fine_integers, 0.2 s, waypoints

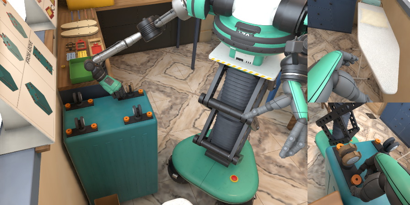R 290 -502 732, -25 -3 -97, -9 100 -1, 19, tips 15 24 124, 15 71 125, 7 44 72, -10 41 64, -22 40 58. L 484 211 1109, 59 -40 -70, -36 -91 21, 96, tips 15 12 123, 21 -106 124, 4 -106 125, -13 -107 122, -28 -104 102. Base. Camera 944 232 1568, -58 -45 -68, -60 80 -2
28977,-50194,73191,1225,-28882,264,1856,1491,2384,12430,1519,7053,12533,666,4426,7165,-974,4085,6434,-2182,3987,5792,48369,21113,110910,25997,-3888,9895,9600,1509,1197,12310,2111,-10564,12424,396,-10617,12530,-1255,-10691,12154,-2812,-10439,10221,0,0,0

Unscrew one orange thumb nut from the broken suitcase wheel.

28919,-50225,73147,-5189,-28452,-553,1809,1468,2358,12430,1513,7008,12526,665,4369,7392,-973,4066,6519,-2151,3976,5841,48318,21106,110934,25997,-3889,9900,9600,1506,1195,12310,2112,-10562,12425,396,-10616,12531,-1257,-10692,12153,-2813,-10438,10222,2,1,-1
